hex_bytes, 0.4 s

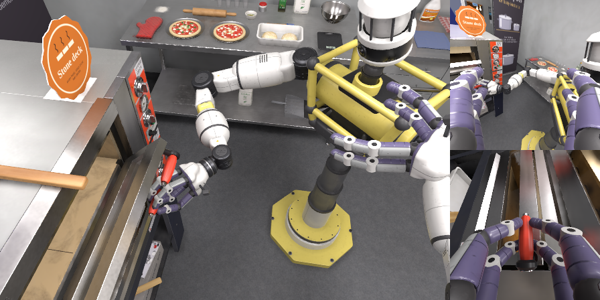R -280 1099 637, -79 12 -60, -17 -99 3, 14, tips 30 -17 233, 29 22 233, -29 13 233, -29 -9 232. L 370 581 580, -62 20 76, 74 -15 65, 202, tips 30 117 235, 29 -117 234, -29 -117 234, -29 117 234. Camera 2109, 0 77 64, 100 0 0

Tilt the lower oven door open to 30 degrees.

93C63B6C55A97F25B0FF78008008008008008008008008008008008007FF8017FE801800800000800800800800800800800800800800800800
